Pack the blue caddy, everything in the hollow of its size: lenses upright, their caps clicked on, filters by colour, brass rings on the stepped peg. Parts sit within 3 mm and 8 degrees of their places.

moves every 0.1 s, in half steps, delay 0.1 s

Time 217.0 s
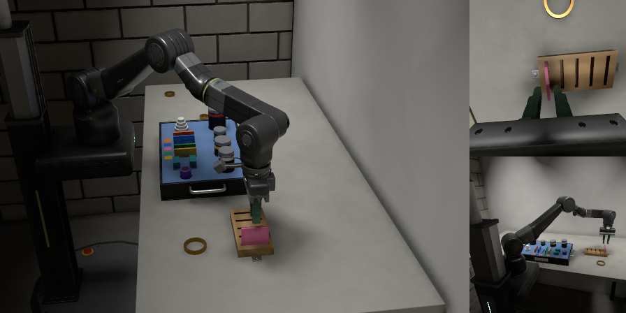C529 R512699526500600500488500599020e458613596

R496530501
R498540502
R498538502
R498532502
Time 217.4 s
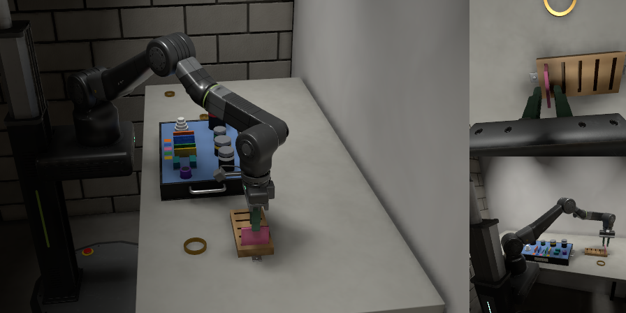C529 R512707526500600500488500599020e459616595

R498524502
R498514502
hold
hold
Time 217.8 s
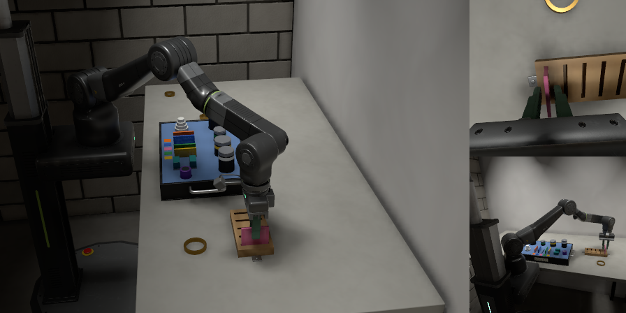C529 R512711526500600500488500599020e459618594

R498496502500500500480
hold
hold
hold
hold
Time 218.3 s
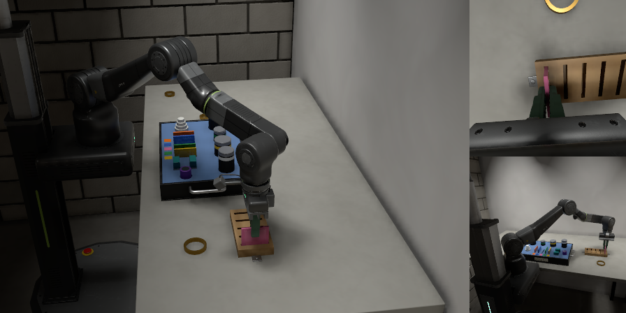C529 R512711526500600500488500599005e459618594

hold
R500482502
R497464504
R494442509
R490430518
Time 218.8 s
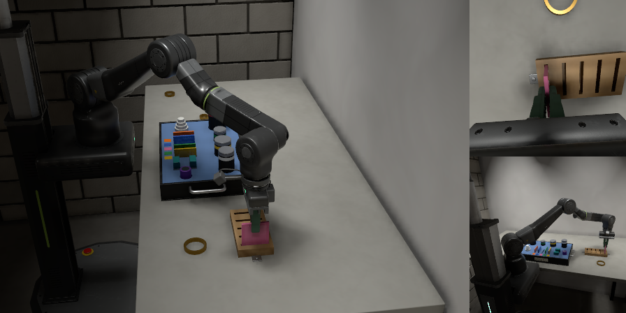C529 R512706526500600500488500599005e459616595

R482420539
R471422562
R461432580
R457446589
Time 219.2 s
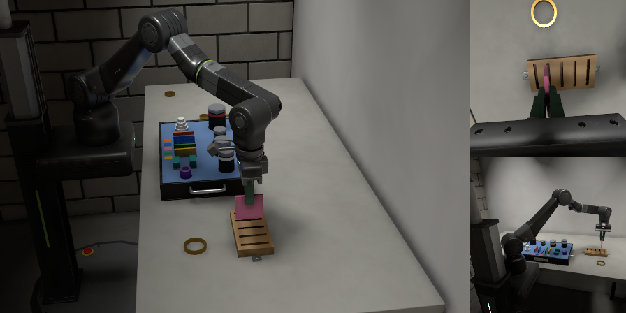C529 R506689539500600500488500599005e451596605

R457458593
R456466597
R453472599
R453476601
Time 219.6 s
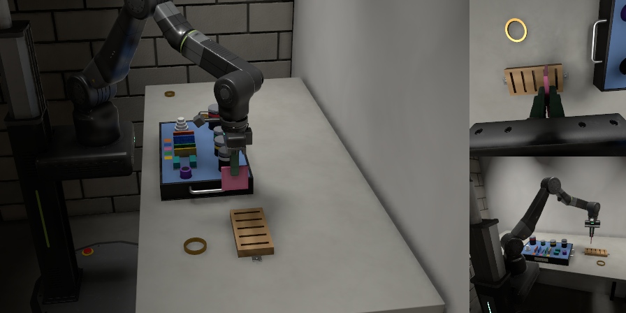C529 R498682556500600500488500599005e444583616

R453480601
R453482601
R453484601
R453486601
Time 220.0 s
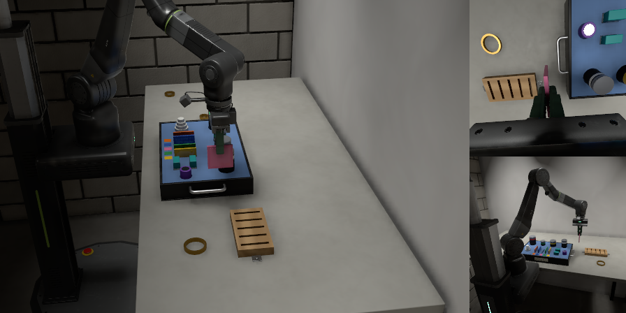C529 R487678581500600500488500599005e430568633

R453488601
R453490601
R453494601
R453496601
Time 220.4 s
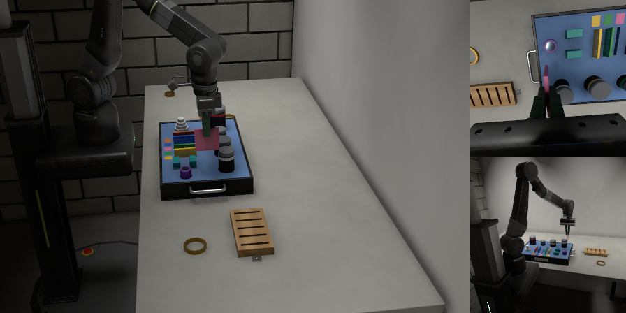C529 R477676602500600499488501599005e418561645

R453500601
R453504601
R453512601
R454520597
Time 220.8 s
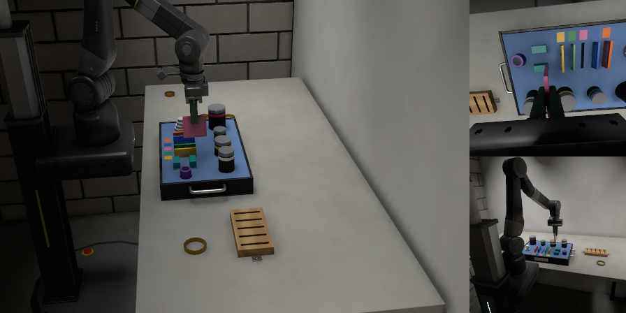C529 R467677624500600499488501599005e405557655

R459532590
R466544579
R474558558
R482564537
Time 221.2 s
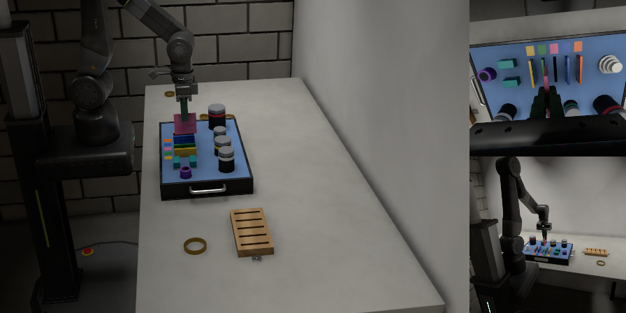C529 R460687641500600499488501599005e404557659

R493556517
R499542506
R500522500
R498506500
